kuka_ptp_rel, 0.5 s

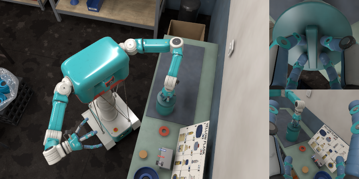R joints 71 56 2 71 -51 91 -99, 484 -287 1337, 9 99 -10, 90 -12 -41, 126, tips 0 -73 123, 72 0 123, 0 72 123, -72 0 123. L joints 80 70 -68 109 -83 90 106, 446 283 962, 0 -1 -100, 65 76 0, 33, tips 0 23 123, 24 0 123, 0 -24 123, -22 0 123. Torso joints 403. Base. Camera 930 -341 2495, -39 28 -88, 62 79 -2

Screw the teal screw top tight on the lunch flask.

L: PTP_REL {A1 0.01, A2 -0.03, A3 0.00, A4 -0.15, A5 0.01, A6 0.02, A7 -0.12}
L: GRIP(9.6)
L: SET_thumb({thumb_x 0.0, thumb_y -8.3, thumb_z 0.3})
L: SET_index({index_x 3.6, index_y 0.0, index_z 0.6})
L: SET_middle({middle_x 0.0, middle_y 0.3, middle_z 0.2})
L: SET_ring({ring_x 6.9, ring_y 0.0, ring_z 0.2})
